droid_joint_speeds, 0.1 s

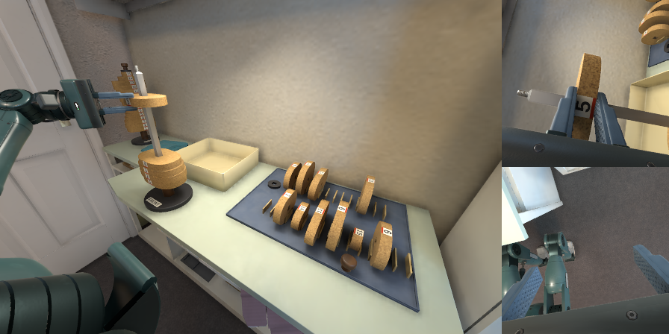R joints 0 106 30 121 -60 106 -141, 300 -358 222, 0 0 -100, 0 -100 0, 110. L joints 134 108 -91 75 142 -76 -145, 350 607 348, 86 -50 -1, -1 1 -100, 21. Torso joints 249. Base. Head 34 28. Camera 105 51 425, 73 50 -47, 56 -83 0

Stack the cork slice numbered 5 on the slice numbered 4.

[0.00, 0.01, 0.00, 0.00, 0.01, 0.00, 0.00, 0.00, 0.48, 0.42, -0.71, 0.21, -0.06, 0.04, -0.38, 0.85, -0.002, 0.000, 0.000, 0.00, 0.00, 0.00]
